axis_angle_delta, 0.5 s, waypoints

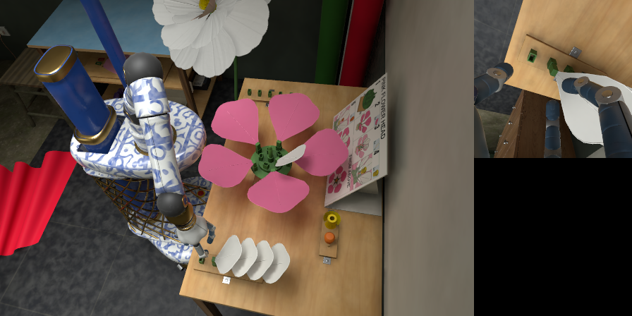R 346 -364 906, 16 -5 -99, 99 -5 16, 52, tips 0 -60 146, 18 11 147, -18 10 147. Base. Camera 635 -702 1933, -21 53 -82, 97 21 -11

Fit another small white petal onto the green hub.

position: 0.0 -1.1 -7.9; rotation: 0.56 -0.13 0.82 3.6; thumb: 0.0 0.1 0.0; index: 0.0 0.0 0.0; middle: 0.0 0.0 0.0
base: 0.0 0.0 0.0
